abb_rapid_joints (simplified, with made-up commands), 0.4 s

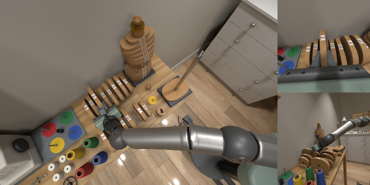R joints -38 80 25 35 86 -48 93, 743 514 138, 86 1 -51, 1 -100 0, 19. Torso joints 541. Base. Camera 505 449 756, 28 -19 -94, -61 -79 -2
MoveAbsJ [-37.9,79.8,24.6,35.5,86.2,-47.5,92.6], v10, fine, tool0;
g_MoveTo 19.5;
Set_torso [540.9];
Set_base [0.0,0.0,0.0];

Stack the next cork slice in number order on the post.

MoveAbsJ [-35.4,64.0,21.0,56.1,77.6,-45.0,100.9], v300, fine, tool0;
g_MoveTo 0.0;
